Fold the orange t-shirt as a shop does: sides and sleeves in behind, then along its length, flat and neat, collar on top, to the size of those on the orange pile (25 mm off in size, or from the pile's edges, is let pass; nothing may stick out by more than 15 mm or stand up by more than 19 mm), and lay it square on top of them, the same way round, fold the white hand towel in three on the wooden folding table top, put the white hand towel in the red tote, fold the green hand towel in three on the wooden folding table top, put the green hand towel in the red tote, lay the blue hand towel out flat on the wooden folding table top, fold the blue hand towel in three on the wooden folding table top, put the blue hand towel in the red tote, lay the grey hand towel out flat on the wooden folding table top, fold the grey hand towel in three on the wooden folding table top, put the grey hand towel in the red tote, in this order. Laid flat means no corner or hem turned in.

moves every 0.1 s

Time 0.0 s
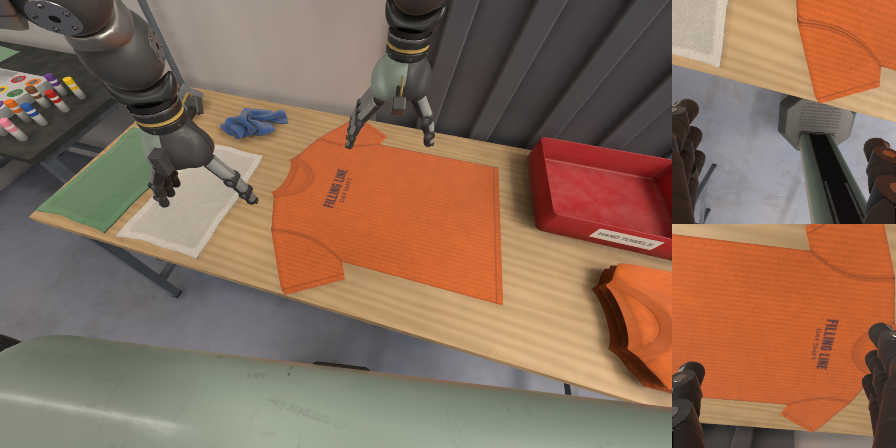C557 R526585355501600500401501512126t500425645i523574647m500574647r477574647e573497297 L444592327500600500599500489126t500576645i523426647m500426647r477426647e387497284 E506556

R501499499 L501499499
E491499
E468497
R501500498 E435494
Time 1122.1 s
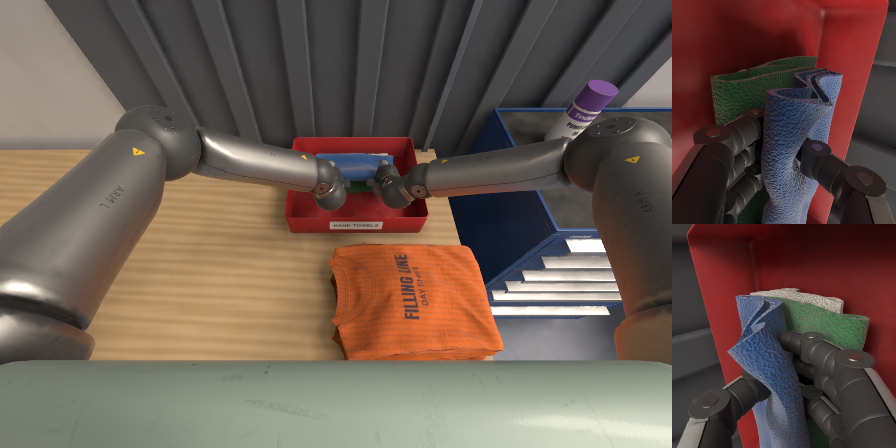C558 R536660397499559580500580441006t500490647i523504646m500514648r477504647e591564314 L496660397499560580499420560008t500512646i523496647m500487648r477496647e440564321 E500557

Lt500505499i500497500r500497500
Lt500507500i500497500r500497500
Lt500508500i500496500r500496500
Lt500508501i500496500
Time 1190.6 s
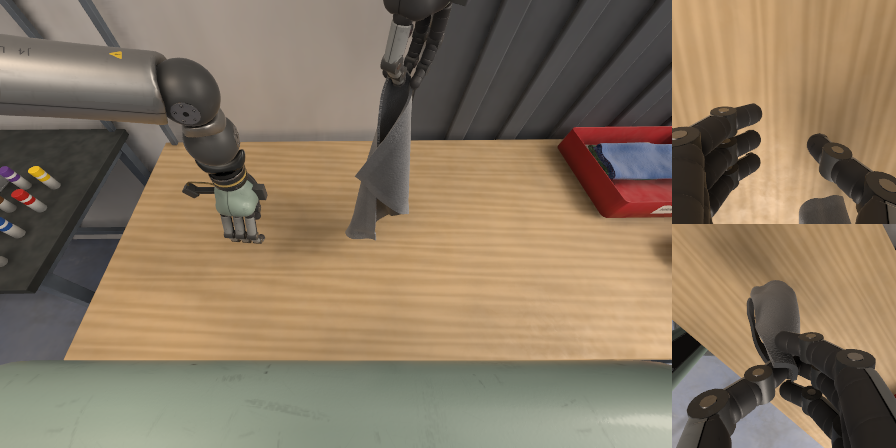C558 R524554347502600510557491581000t500495643i523502645m500512648r477502644e572475279 L454626330500600500508500600037t500528645i523474647m500473647r477474647e392526304 E500557

R499499500500495499500
R500499499500498500500
hold
hold
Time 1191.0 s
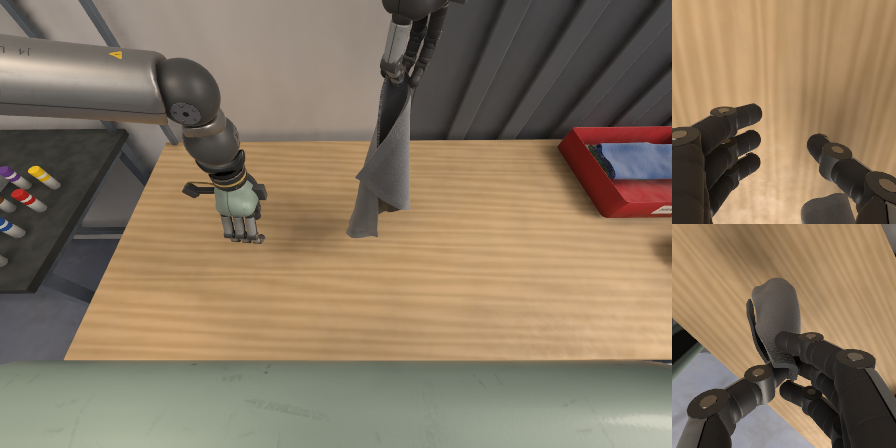C558 R524554348502600510555491583000t500495643i523502645m500512648r477502644e572475279 L454626330500600500508500600037t500528645i523474647m500473647r477474647e392526304 E500557

hold
hold
hold
R502500498
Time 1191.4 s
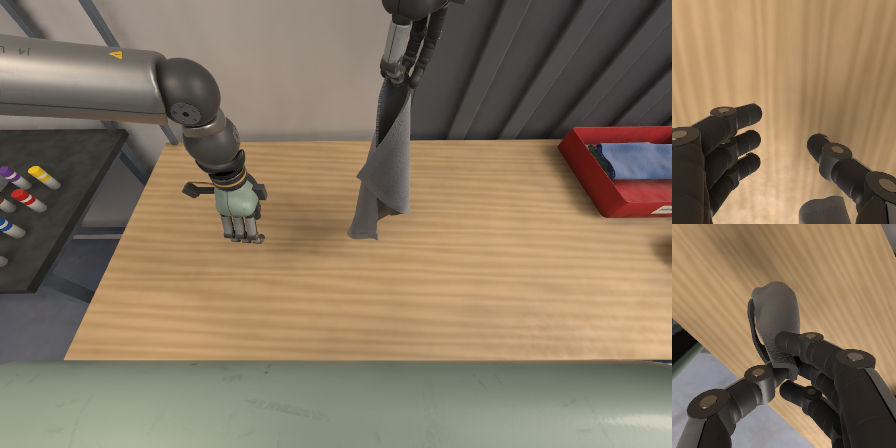C558 R524554348502600510555491583000t500495643i523502645m500512648r477502644e572475279 L454626330500600500508500600037t500528645i523474647m500473647r477474647e392526304 E500557

hold
R501499498
hold
hold
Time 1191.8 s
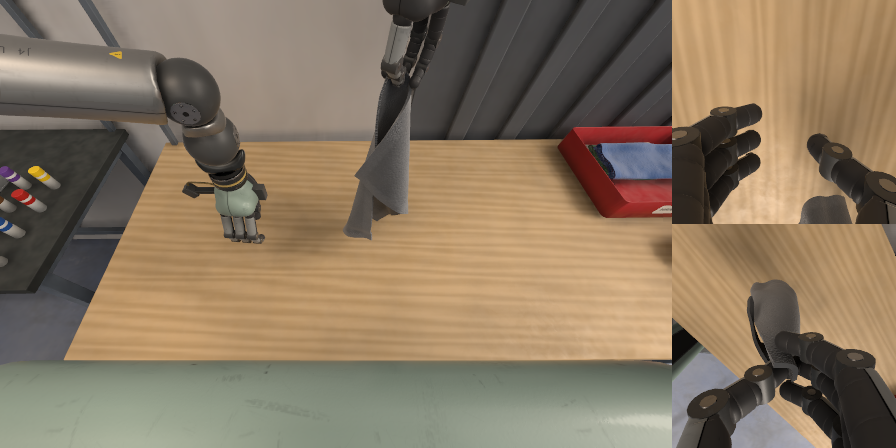C558 R524554347502600510555491583000t500495643i523502645m500512648r477502644e572475279 L454626330500600500508500600037t500528645i523474647m500473647r477474647e392526304 E500557

hold
hold
hold
hold
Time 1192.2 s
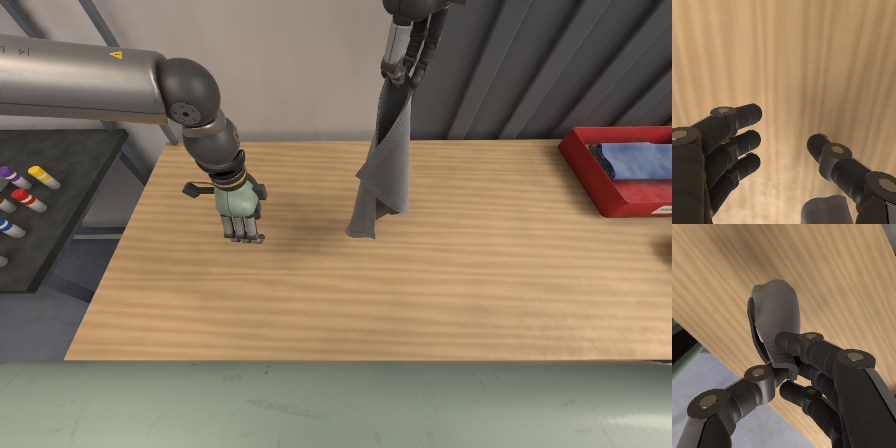C558 R524554347502600510555491583000t500495643i523502645m500512648r477502644e572475279 L454626330500600500508500600037t500528645i523474647m500473647r477474647e392527304 E500557

hold
hold
hold
hold
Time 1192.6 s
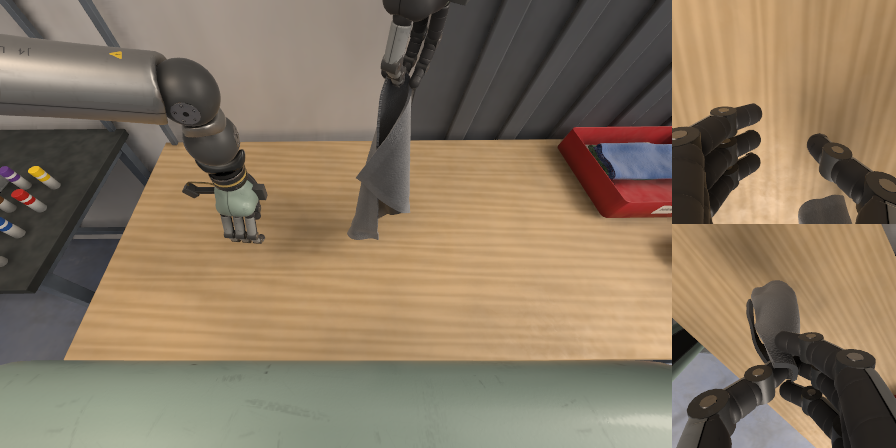C558 R524554347502600510555491583000t500495643i523502645m500512648r477502644e572475279 L454626330500600500508500600037t500528645i523474647m500473647r477474647e392526304 E500557

hold
hold
hold
hold
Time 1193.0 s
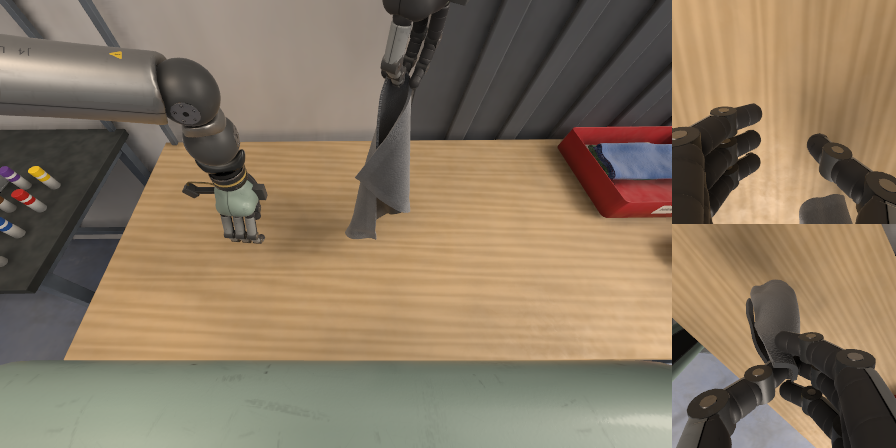C558 R524554347502600510555491583000t500495643i523502645m500512648r477502644e572475279 L454626330500600500508500600037t500528645i523474647m500473647r477474647e392526304 E500557

hold
hold
hold
hold
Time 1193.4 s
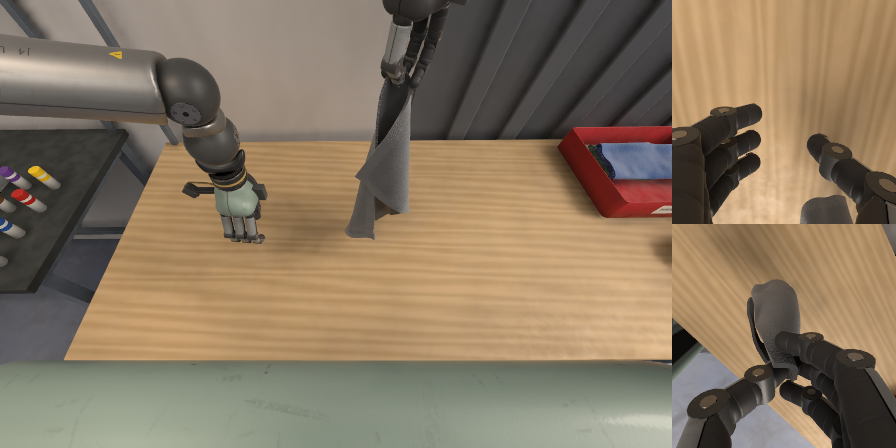C558 R524554347502600510555491583000t500495643i523502645m500512648r477502644e572475279 L454626330500600500508500600037t500528645i523474647m500473647r477474647e392526304 E500557

hold
hold
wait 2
L503497500500499497500t500502500i500498500m500498500r500498500
L506494502501498493500t500504500i500496500m500496500r500496500
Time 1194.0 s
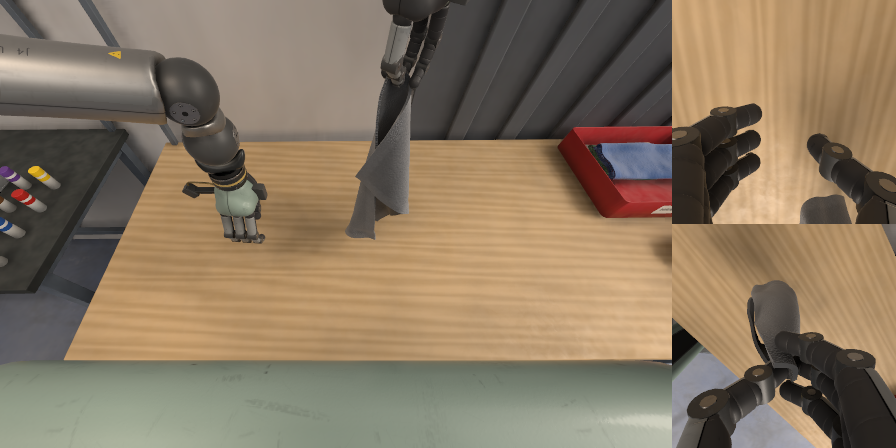C558 R524554347502600510555491583000t500495643i523502645m500512648r477502644e572475279 L455626330500600500508500600037t500528645i523474647m500473647r477474647e391527303 E500557

L509491503501498489500
L510490504501497486500
L511489505501497485500
L512489505501497485500
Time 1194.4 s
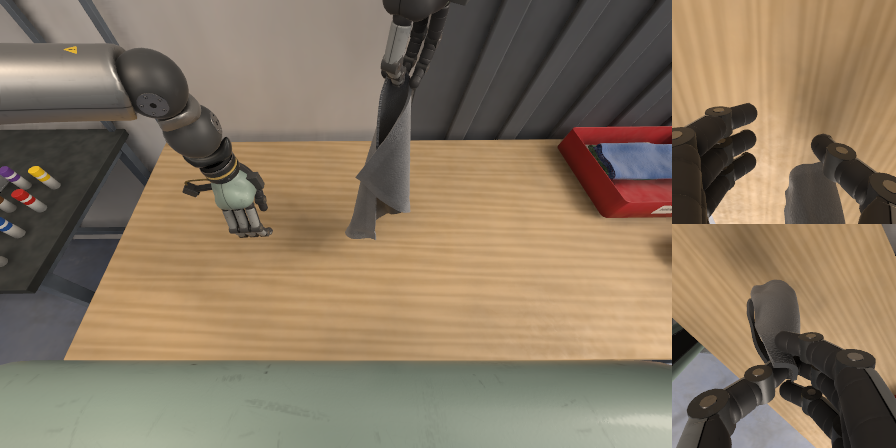C558 R524554347502600510555491583000t500495643i523502645m500512648r477502644e572475279 L459622332518598502504498600044t500532645i523470647m500470647r477470647e382530297 E500557

L512489506501496485500
L513488506501496484500
L513489505501497484500
L512489504501497485500
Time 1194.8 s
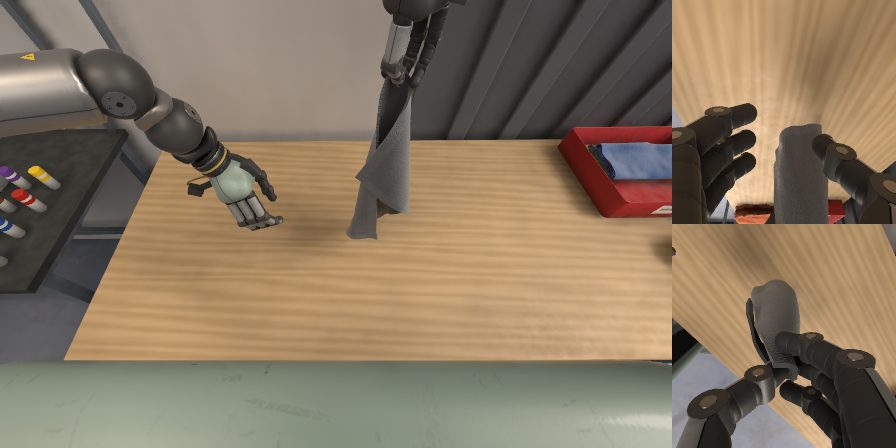C558 R524554347502600510555491583000t500495643i523502645m500512648r477502644e572475279 L465617336542591505498496600045t500532645i523470647m500470647r477470647e375535290 E500557

L512489505501497485500
L513489505501496484500
L512490505501496484500
L512489505501497485500e491510489
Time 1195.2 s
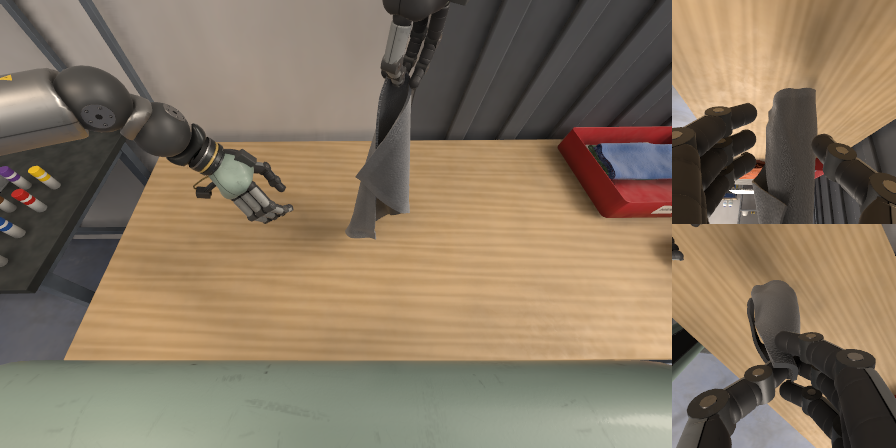C558 R524554347502600510555491583000t500495643i523502645m500512648r477502644e572475279 L470612338562578508491496600045t500532645i523470647m500469647r477470647e369541284 E500557

L513489505502497485500e493508490
L513490504501496485500
L513490504501496484500
L513489505501497484500
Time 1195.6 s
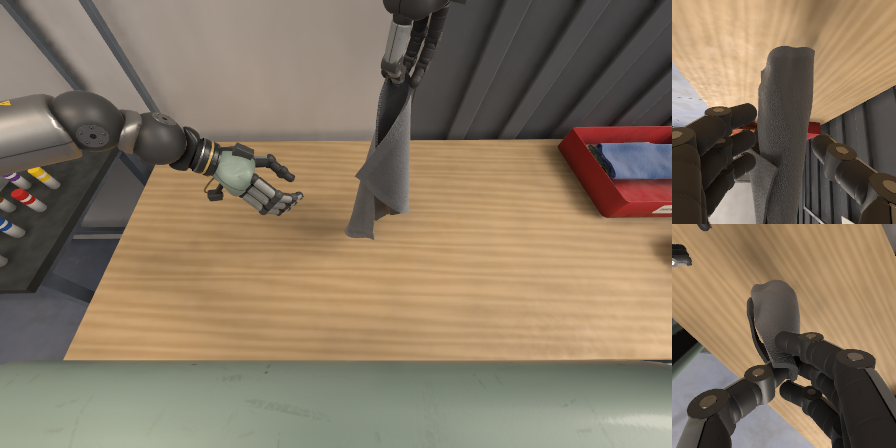C558 R524554347502600510555491583000t500495643i523502645m500512648r477502644e572475279 L475608341575565512486497599045t500532645i523470647m500469647r477470647e366545280 E500557

L513489505501497485500
L513490505501497485500
L510492504501497488500
L507494502501498491500
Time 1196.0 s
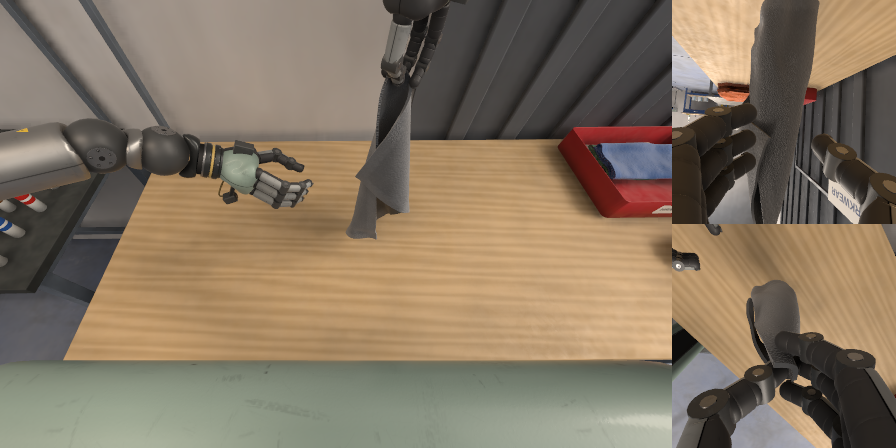C558 R524554347502600510555491583000t500495643i523502645m500512648r477502644e572475279 L481604344588545517481500598045t500532645i523470647m500469647r477470647e365550278 E500557

L504496500501499495500
hold
hold
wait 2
L502499499
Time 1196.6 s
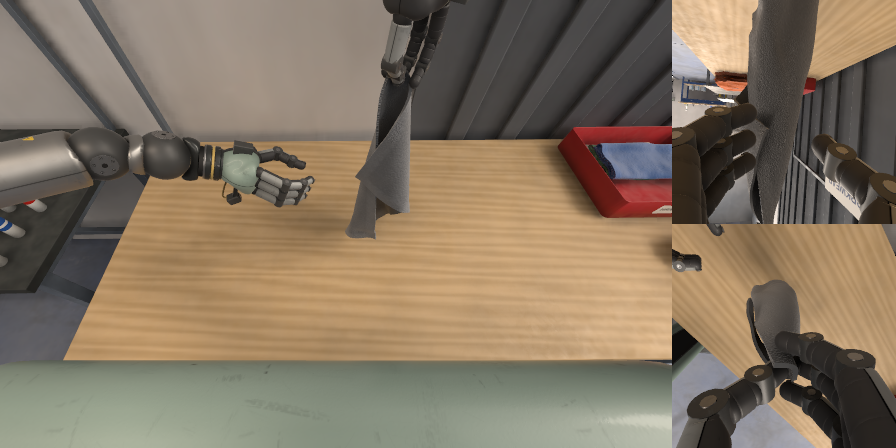C558 R524554347502600510555491583000t500495643i523502645m500512648r477502644e572475279 L482603344589541518480500598045t500532645i523470647m500469647r477470647e365552277 E500557

L503499499
hold
hold
hold
L504498498500499500500t500503500i500497500m500497500r500497500
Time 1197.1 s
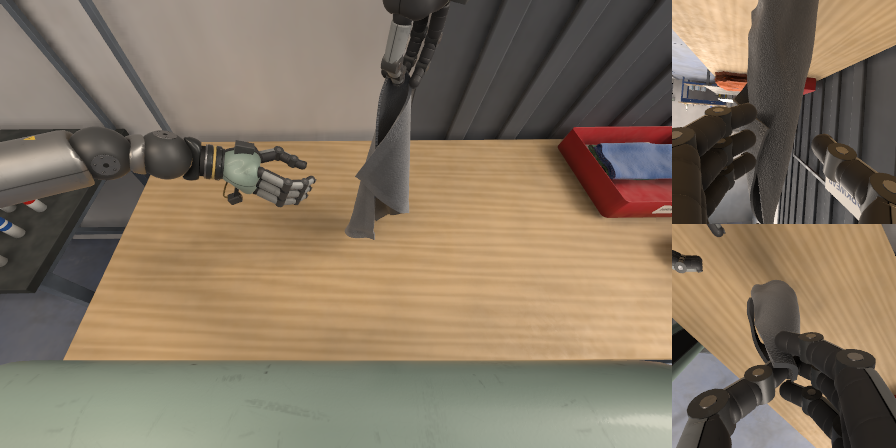C558 R524554347502600510555491583000t500495643i523502645m500512648r477502644e572475279 L482603344589541518480500598045t500532645i523470647m500469647r477470647e365552278 E500557

L507497498t500506500i500494500m500495500r500495500
L510496498t500505500r500495500
L511496497500499500500
L511496496
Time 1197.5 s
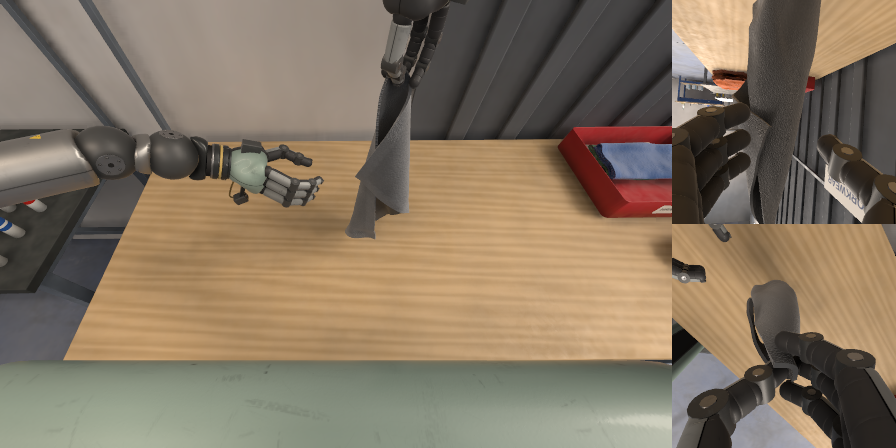C558 R524554347502600510555491583000t500495643i523502645m500512648r477502644e572475279 L486601344589541520479500598054t500536645i523465647m500465647r477465647e366552279 E500557

L511495496500499500500
L512495497
L512495497500499500500
L512495497
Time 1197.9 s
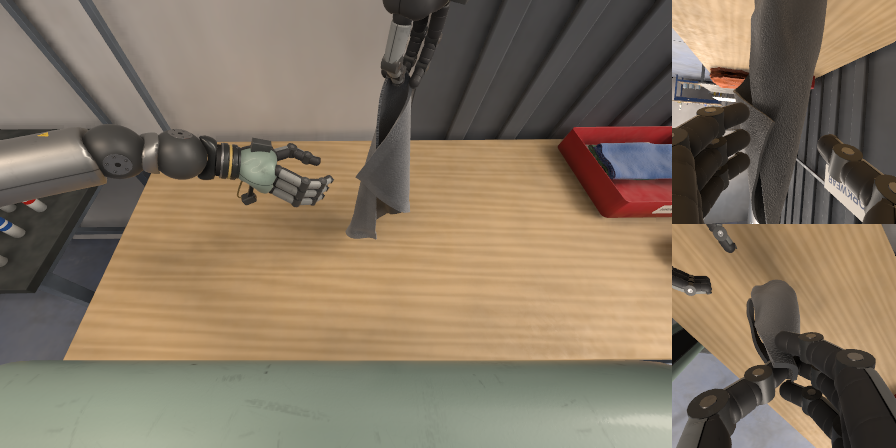C558 R524554347502600510555491583000t500495643i523502645m500512648r477502644e572475279 L491599343589541521477500597054t500537645i523464647m500465647r477465647e367552282 E500557

L512495497500499500500
L512495497
L512495497501499500500
L512496497501498500500
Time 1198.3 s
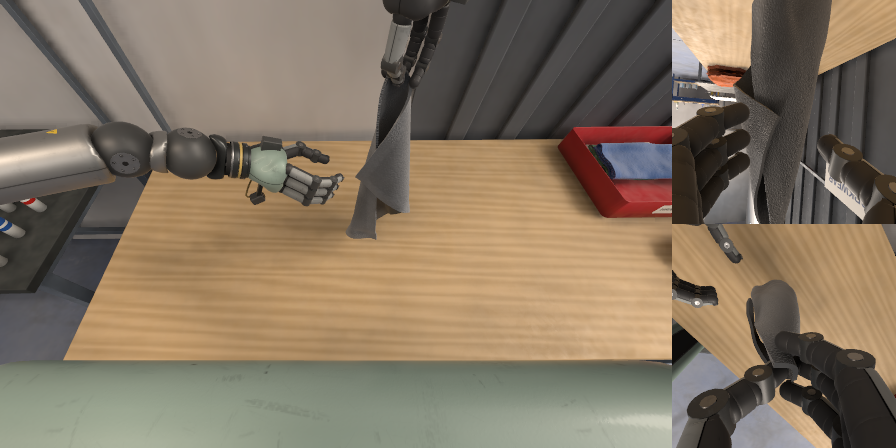C558 R524554347502600510555491583000t500495643i523502645m500512648r477502644e572475279 L495598342589541522476500597054t500537645i523464647m500465647r477465647e369552284 E500557

L513497497e506497509
L512498498
L512499498
L512501498
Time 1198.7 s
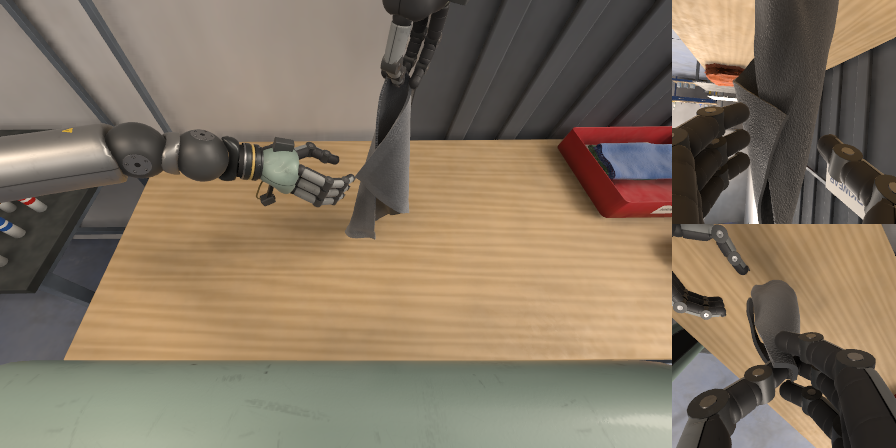C558 R524554347502600510555491583000t500495643i523502645m500512648r477502644e572475279 L501598341588540523475500597054t500537645i523464647m500465647r477465647e371551288 E500557

L512502499
L512502500
L512502499
L512503499
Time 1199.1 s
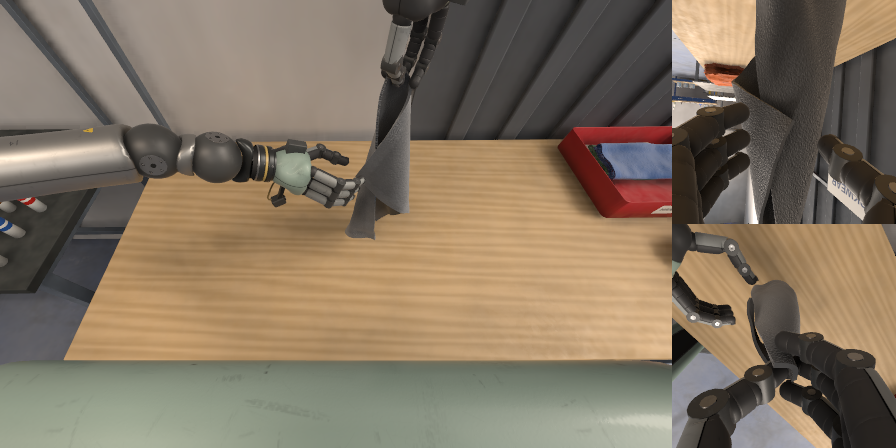C558 R524554347502600510555491583000t500495643i523502645m500512648r477502644e572475279 L506599341588540523475500597054t500537645i523464647m500465647r477465647e374552292 E500557

L512503499
L512503499
L512502499
L512502499
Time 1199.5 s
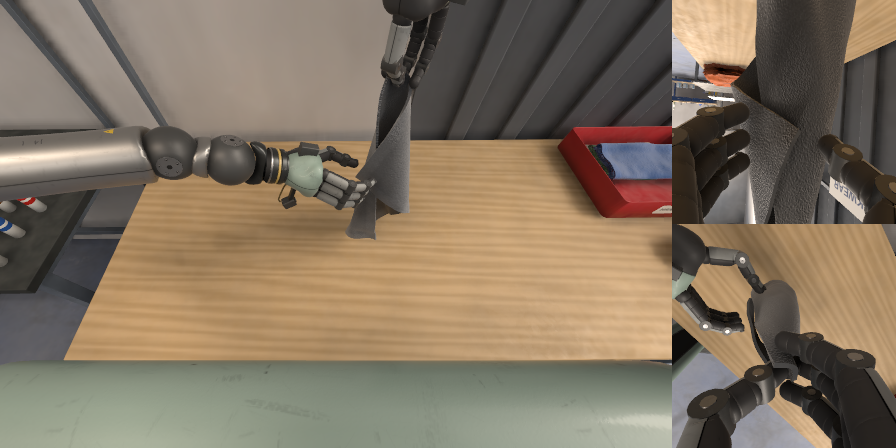C558 R524554347502600510555491583000t500495643i523502645m500512648r477502644e572475279 L511600342588540523475500597054t500537645i523464647m500465647r477465647e378554295 E500557

L513502499
L512501499
L512501499
L512501499
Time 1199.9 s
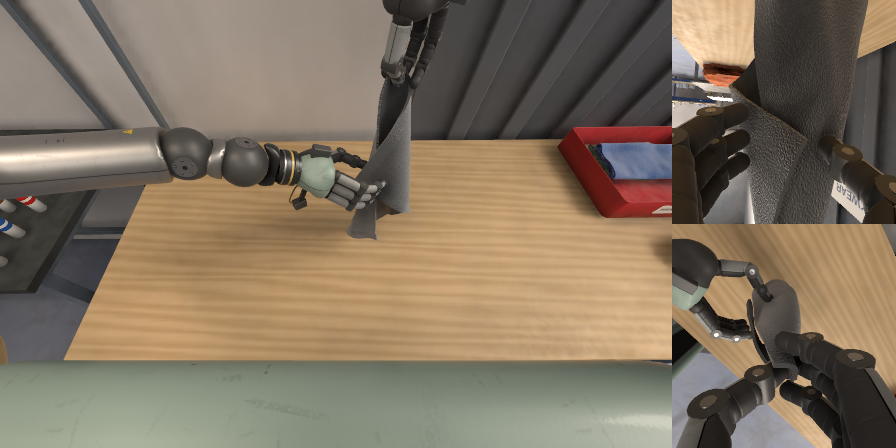C558 R524554347502599510555491583000t500495643i523502645m500512648r477502644e572475279 L516601342588540523475500597054t500537645i523464647m500465647r477465647e382555299 E500557

L511500499e510498509
L509500499
L508500498
L505500498
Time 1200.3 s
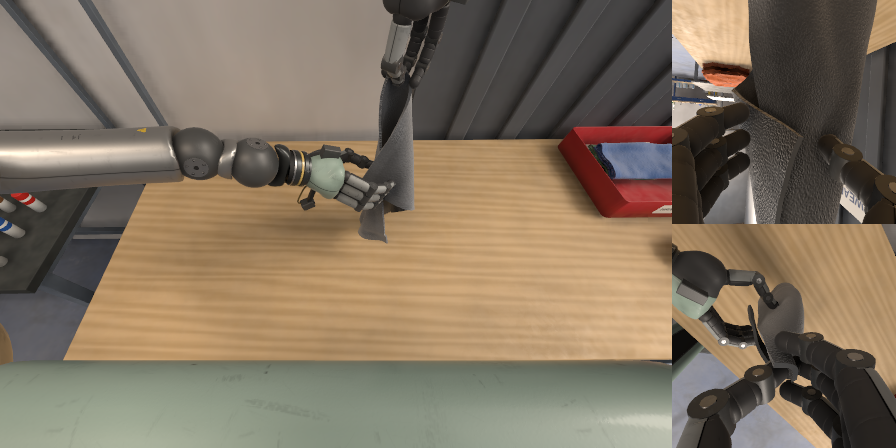C558 R524554347502600510555491583000t500495643i523502645m500512648r477502644e572475279 L519602342588540523475500597054t500537645i523464647m500465647r477465647e385555302 E500557

hold
hold
hold
hold
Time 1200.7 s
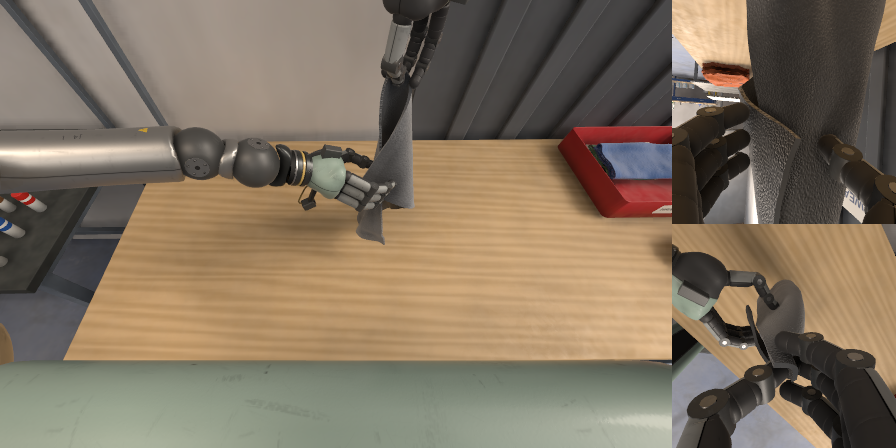C558 R524554347502599510555491583000t500495643i523502645m500512648r477502644e572475279 L520601342588540523475500597054t500537645i523464647m500465647r477465647e385555302 E500557

hold
hold
hold
hold
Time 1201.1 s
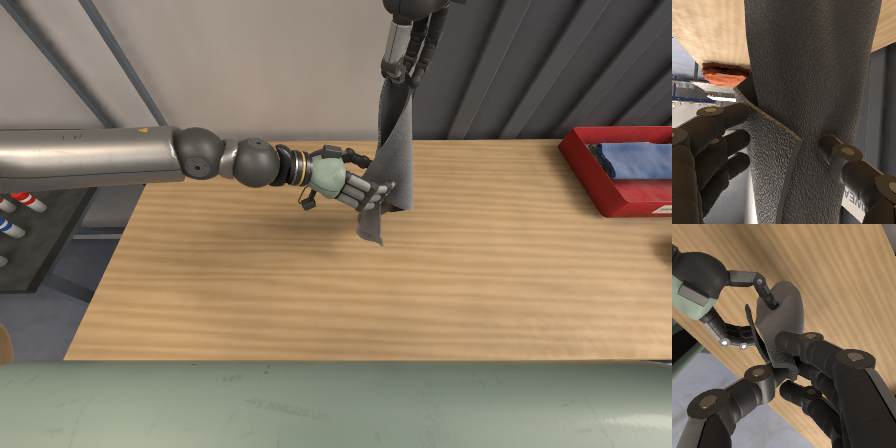C558 R524554347502600510555491583000t500495643i523502645m500512648r477502644e572475279 L520602342588540523475500597054t500537645i523464647m500465647r477465647e385555302 E500557

hold
hold
hold
hold
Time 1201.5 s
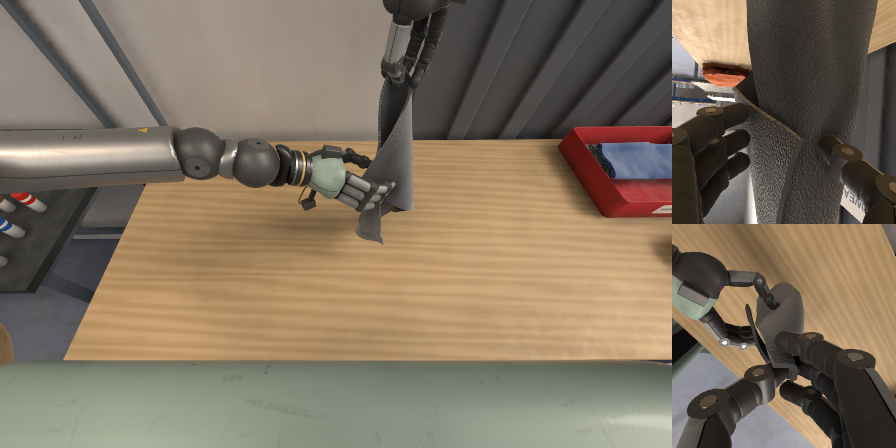C558 R524554347502600510555491583000t500495643i523502645m500512648r477502644e572475279 L520602342588540523475500597054t500537645i523464647m500465647r477465647e385555302 E500557

hold
hold
hold
hold
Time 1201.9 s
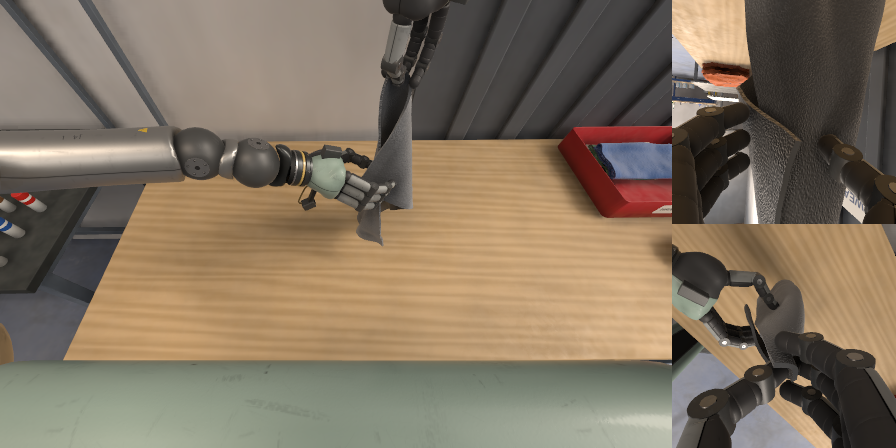C558 R524554347502600510555491583000t500495643i523502645m500512648r477502644e572475279 L520602342588540523475500597054t500537645i523464647m500465647r477465647e385555302 E500557

hold
hold
hold
hold
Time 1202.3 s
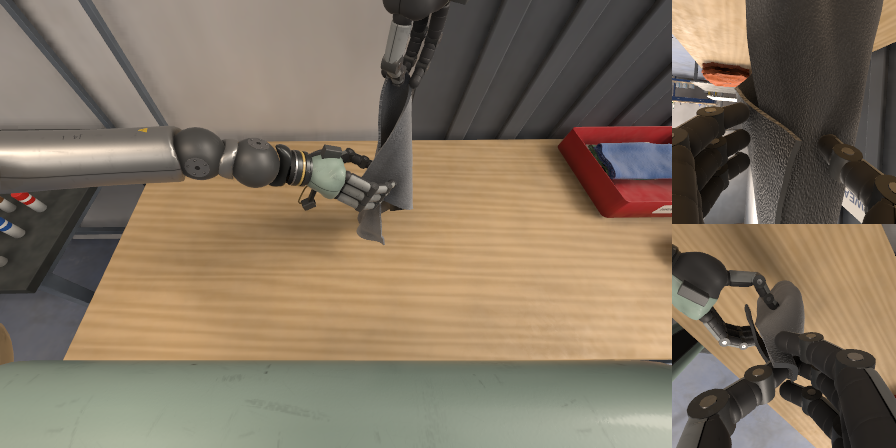C558 R524554347502600510555491583000t500495643i523502645m500512648r477502644e572475279 L520602342588540523475500597054t500537645i523464647m500465647r477465647e385555302 E500557

hold
hold
hold
hold
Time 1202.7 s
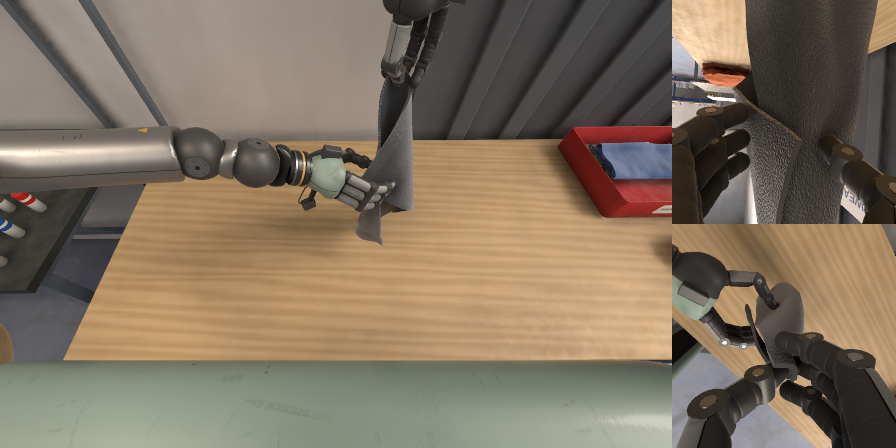C558 R524554347502600510555491583000t500495643i523502645m500512648r477502644e572475279 L520602342588540523475500597054t500537645i523464647m500465647r477465647e385555302 E500557

hold
hold
hold
hold
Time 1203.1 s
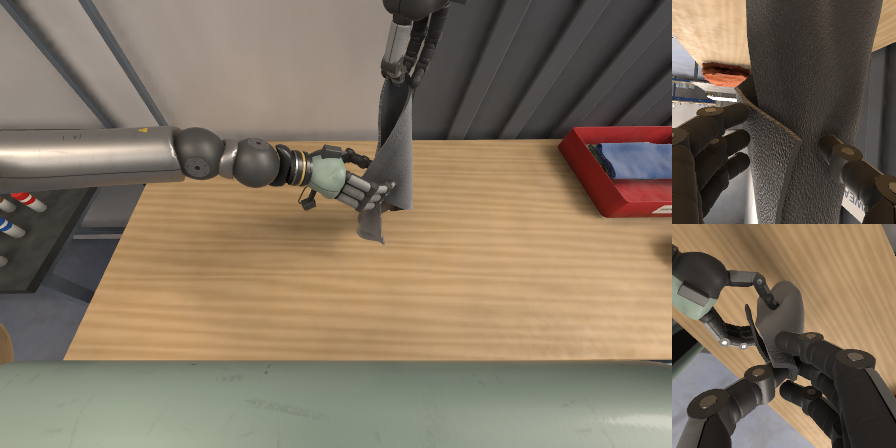C558 R524554347502600510555491583000t500495643i523502645m500512648r477502644e572475279 L520602342588540523475500597054t500537645i523464647m500465647r477465647e385555302 E500557

hold
hold
hold
hold
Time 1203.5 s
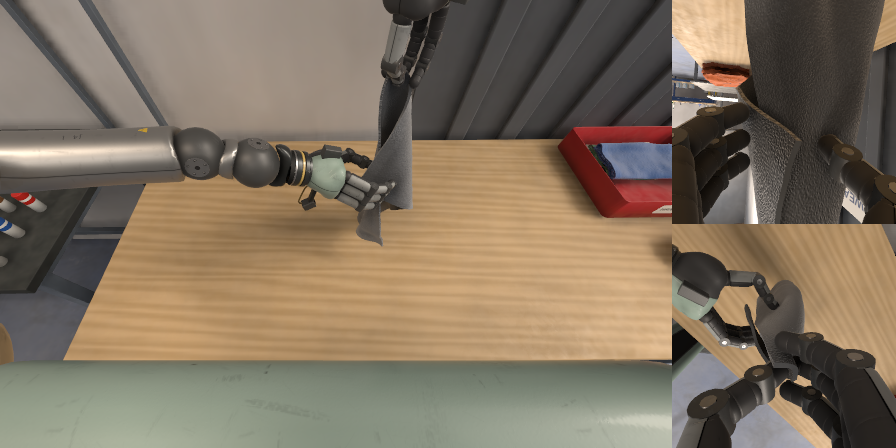C558 R524554347502600510555491583000t500495643i523502645m500512648r477502644e572475279 L520602342588540523475500597054t500537645i523464647m500465647r477465647e385555302 E500557

hold
hold
hold
hold
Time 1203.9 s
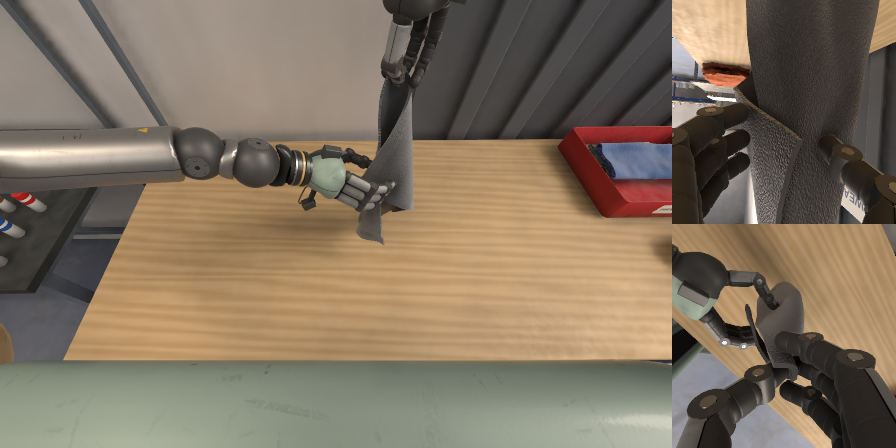C558 R524554347502600510555491583000t500495643i523502645m500512648r477502644e572475279 L520602342588540523475500597054t500537645i523464647m500465647r477465647e385555302 E500557

hold
hold
hold
hold
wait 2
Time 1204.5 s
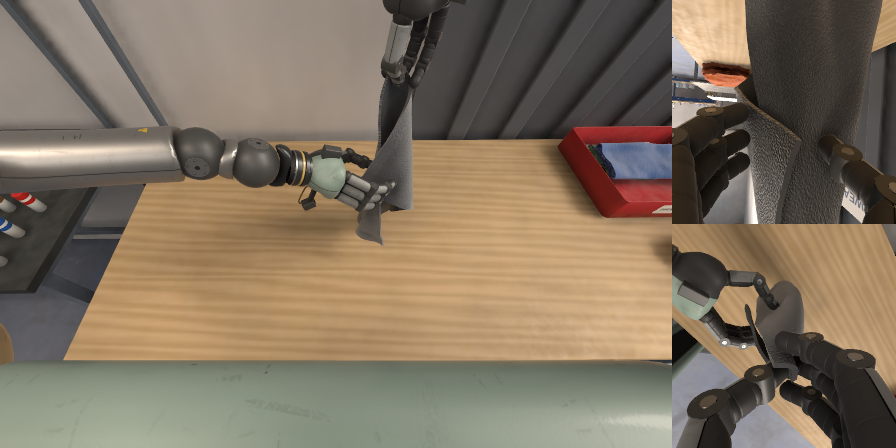C558 R524554347502600510555491583000t500495643i523502645m500512648r477502644e572475279 L520602342588540523475500597054t500537645i523464647m500465647r477465647e385555302 E500557

hold
hold
hold
L500500500t500498500i500502500m500502500r500502500
L499500500500502500500t500495500i500505500m500505500r500505500
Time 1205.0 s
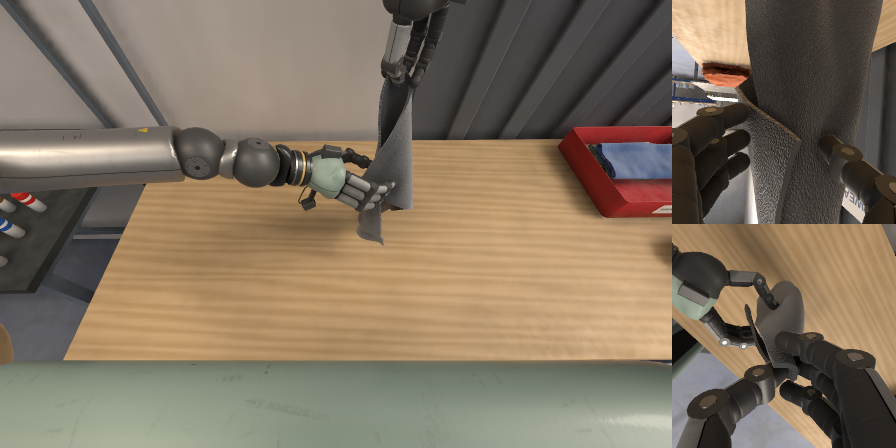C558 R524554347502600510555491583000t500495643i523502645m500512648r477502644e572475279 L519602342588540523475500597054t500537645i523465647m500465647r477465647e385555302 E500557

L499499500499503500500t500492500i500508500m500508500r500508500
L499499500499504501500t500489500i500510500m500510500r500510500
L498499500500505501500t500488500i500512500m500512500r500512500
L498499500500505500500t500496499i500502499m500502499r500502499
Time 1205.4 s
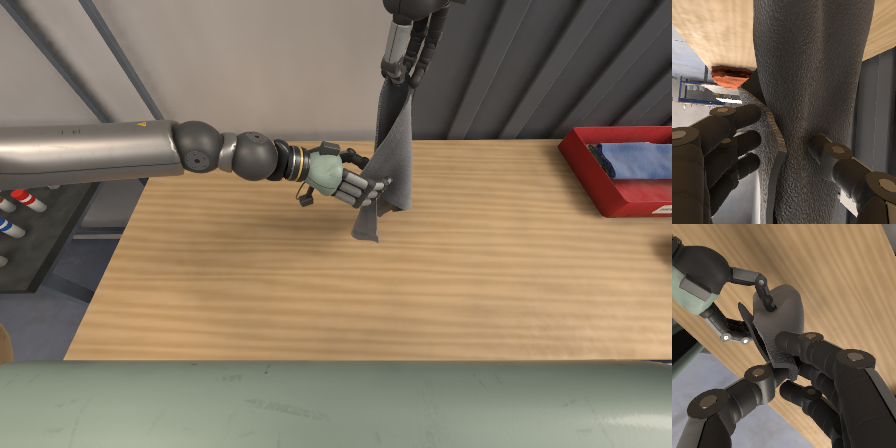C558 R524554347502600510555491583000t500495643i523502645m500512648r477502644e572475279 L519602342589541518481500598034t500527645i523475647m500475647r477475647e385554302 E500557

L498499500500504500500t500491498i500505499m500505499r500505499
L499499500500504500500t500487496i500507498m500507498r500507498
L499500501500505500500t500487496m500508498r500508498
L499500501500505500500i500506499m500506499r500506499
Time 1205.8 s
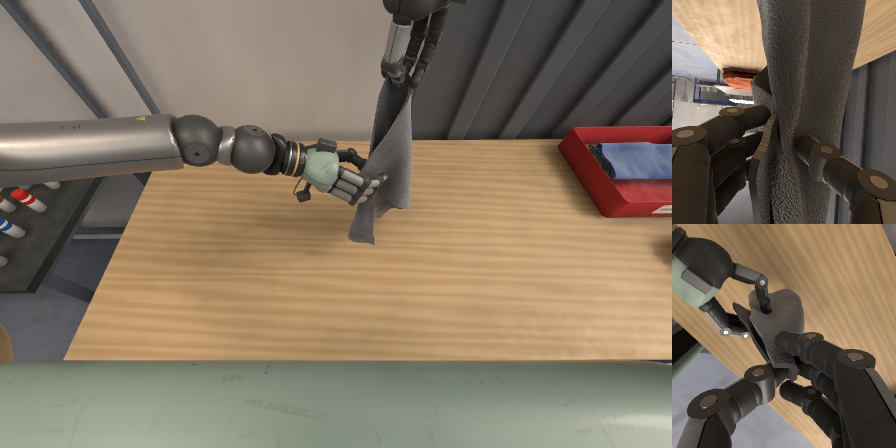C558 R524554347502599510555491583000t500495643i523502645m500512648r477502644e572475279 L518602343590541511487501599015t500515642i523482645m500482645r477482645e385553302 E500557

L499500500500504500500t500494499i500504500m500504500r500504500
L499499499t500498500
Lt500501501
Lt500502502r500500501
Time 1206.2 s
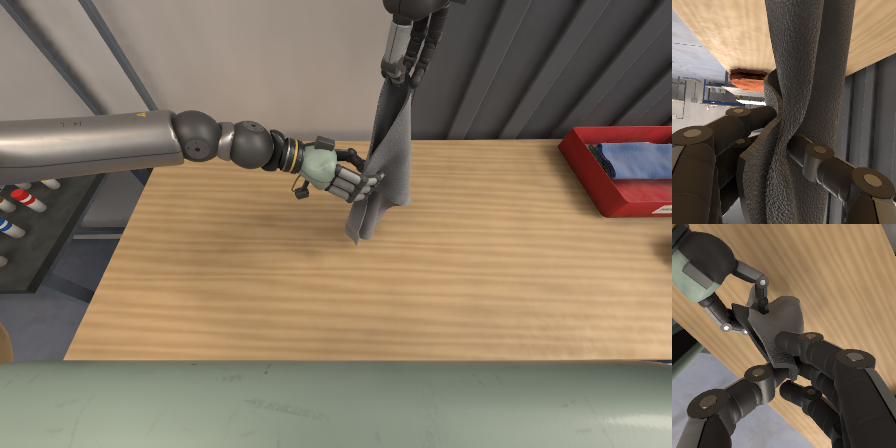C558 R524554347502600510555491583000t500495643i523502645m500512648r477502644e572475279 L517602343591541508491501600009t500512642i523485645m500485645r477486645e385553302 E500557

Lt500503502i500500501m500500501
Lt500503502i500499501r500499501
hold
Lt500502501
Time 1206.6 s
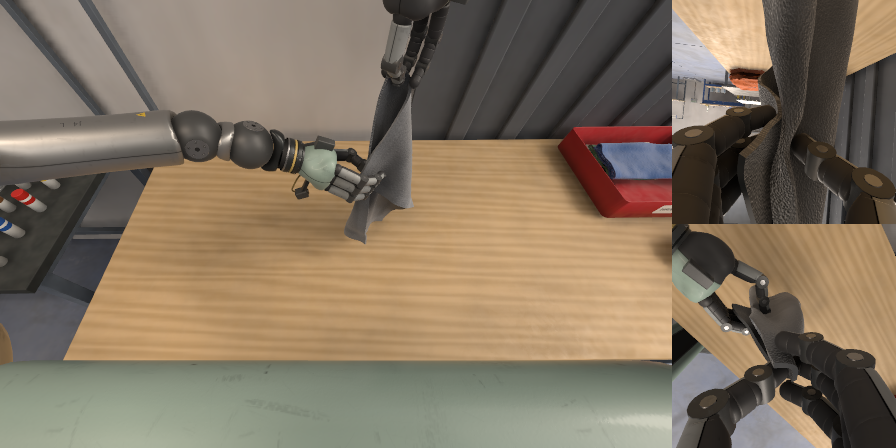C558 R524554347502600510555491583000t500495643i523502645m500512648r477502644e572475279 L517602343591541508491501600012t500515644i523485646m500485646r477485646e385553302 E500557

hold
hold
hold
hold
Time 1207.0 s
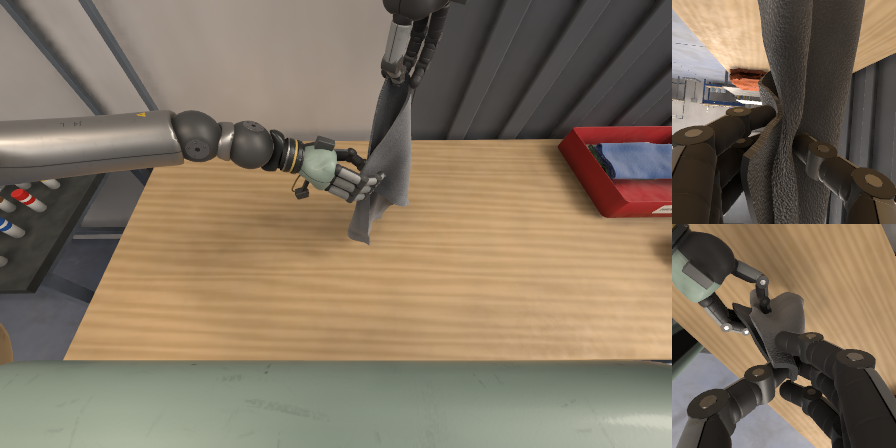C558 R524554347502600510555491583000t500495643i523502645m500512648r477502644e572475279 L517602343591541508491501600013t500516644i523485646m500485646r477485646e385553302 E500557

L500499500500498500500t500503500i500498500m500498500r500498500
L500499500500495500500t500509501i500492501m500492501r500492501
L500500500501492500500t500515501i500486501m500486501r500486501
L500500501501489500500t500515500i500486500m500485500r500486500
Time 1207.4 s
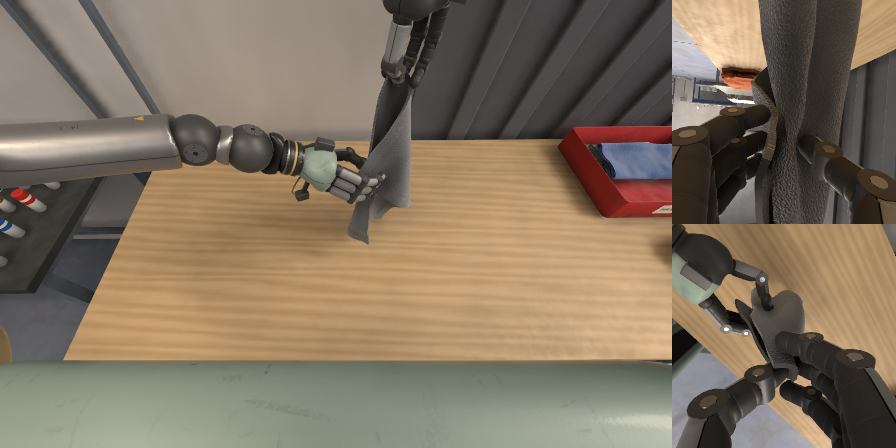C558 R524554347502600510555491583000t500495643i523502645m500512648r477502644e572475279 L517602343590541514484500599027t500523645i523478647m500478647r477478647e384554302 E500557

L500499501500488500500
L500499501500488500500t500506500
L500499502500488500500m500498500
L500499502500488500500
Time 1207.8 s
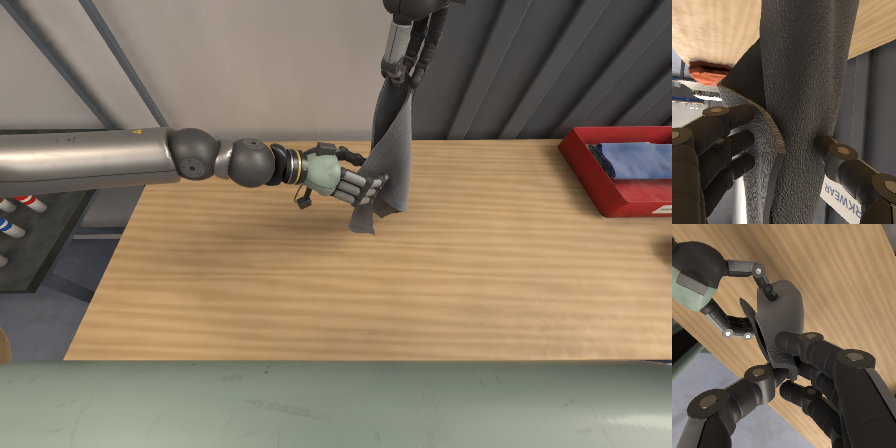C558 R524554347502600510555491583000t500495643i523502645m500512648r477502644e572475279 L517602345587541528469500595047t500533645i523469647m500468647r477469647e383556301 E500557

L500500501500488500500e502500502
L501500501501488500500
L501499501501488500500
L500500501500488501500
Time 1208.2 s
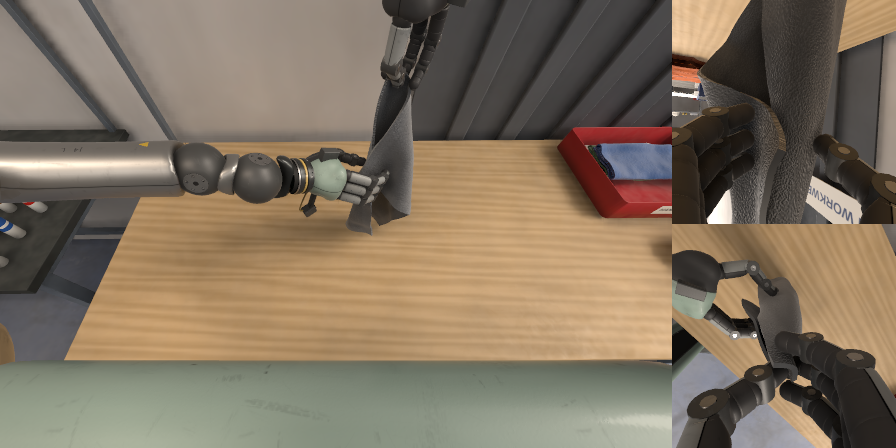C558 R524554347502600510555491583000t500495643i523502645m500512648r477502644e572475279 L516603347579541546450500587048t500533645i523468646m500468647r477469647e385557302 E500557

L500500501500488500500
L501500502500489500500
L500499501500491500500
L500499500500493500500
